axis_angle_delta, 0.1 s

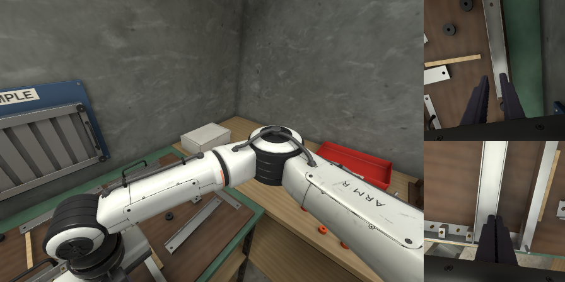R 333 106 45, 0 1 -100, 49 -87 0, 1. L 522 574 106, 1 0 -100, 88 48 1, 20. Base. Camera 157 -25 512, 82 -24 -52, -28 -96 0

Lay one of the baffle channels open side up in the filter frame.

right position: 0.0 0.0 -1.0; rotation: 0.67 -0.74 -0.11 0.2; gripper: 0.0
left position: 0.0 0.0 0.0
base: 0.0 0.0 0.0
